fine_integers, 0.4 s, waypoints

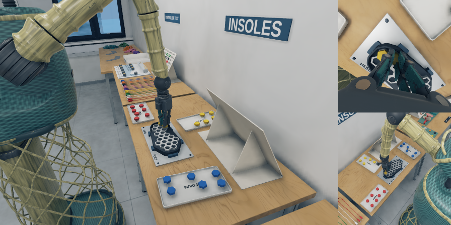R 610 -116 70, -1 -1 -100, 47 -88 0, 13. Base. Camera 329 -1034 641, 28 84 -47, 94 -34 -4
61035,-11575,6977,30420,7657,-114,1289,0,0,0

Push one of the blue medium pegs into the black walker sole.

59581,-15961,9159,30474,7444,-142,5290,12,0,-1
